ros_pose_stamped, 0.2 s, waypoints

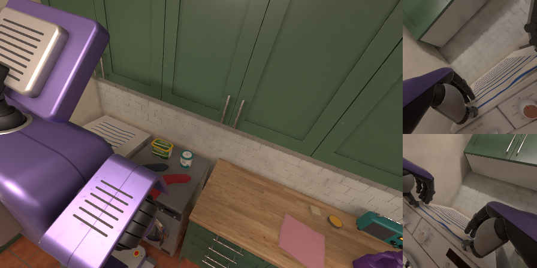R 482 418 37, 50 40 -77, 74 27 62, 23, tips 26 58 217, 37 107 220, 7 107 219, -22 108 213, -48 111 191. L 483 742 38, 60 10 -80, -80 -5 -60, 25, tips 26 -56 218, 36 -107 219, 7 -107 219, -22 -107 213, -48 -111 191. Camera -120 -542 1105, 78 22 -58, 39 -90 18
right_pose: {position: {x: 0.4824, y: 0.4182, z: 0.0375}, orientation: {x: 0.512, y: 0.790, z: 0.321, w: 0.105}}
right_gripper: {position: 0.0226}
right_thumb: {thumb_x: 0.0261, thumb_y: 0.0582, thumb_z: 0.2174}
right_index: {index_x: 0.0370, index_y: 0.1069, index_z: 0.2195}
right_middle: {middle_x: 0.0071, middle_y: 0.1071, middle_z: 0.2190}
right_ring: {ring_x: -0.0221, ring_y: 0.1077, ring_z: 0.2125}
right_little: {little_x: -0.0484, little_y: 0.1112, little_z: 0.1912}
left_pose: {position: {x: 0.4830, y: 0.7418, z: 0.0375}, orientation: {x: -0.698, y: 0.641, z: -0.197, w: 0.250}}
left_gripper: {position: 0.0247}
left_thumb: {thumb_x: 0.0260, thumb_y: -0.0560, thumb_z: 0.2177}
left_index: {index_x: 0.0363, index_y: -0.1069, index_z: 0.2191}
left_middle: {middle_x: 0.0069, middle_y: -0.1068, middle_z: 0.2192}
left_ring: {ring_x: -0.0219, ring_y: -0.1072, ring_z: 0.2128}
left_little: {little_x: -0.0483, little_y: -0.1111, little_z: 0.1912}

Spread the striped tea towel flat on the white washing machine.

right_pose: {position: {x: 0.4772, y: 0.4183, z: 0.0387}, orientation: {x: 0.512, y: 0.790, z: 0.322, w: 0.105}}
right_gripper: {position: 0.0260}
right_thumb: {thumb_x: 0.0260, thumb_y: 0.0547, thumb_z: 0.2182}
right_index: {index_x: 0.0370, index_y: 0.1068, index_z: 0.2195}
right_ring: {ring_x: -0.0222, ring_y: 0.1078, ring_z: 0.2125}
right_little: {little_x: -0.0484, little_y: 0.1113, little_z: 0.1912}
left_pose: {position: {x: 0.4765, y: 0.7417, z: 0.0386}, orientation: {x: -0.706, y: 0.632, z: -0.193, w: 0.255}}
left_gripper: {position: 0.0252}
left_thumb: {thumb_x: 0.0260, thumb_y: -0.0558, thumb_z: 0.2177}
left_index: {index_x: 0.0365, index_y: -0.1078, index_z: 0.2192}
left_middle: {middle_x: 0.0070, middle_y: -0.1072, middle_z: 0.2194}
left_ring: {ring_x: -0.0219, ring_y: -0.1073, ring_z: 0.2128}
left_little: {little_x: -0.0484, little_y: -0.1110, little_z: 0.1912}
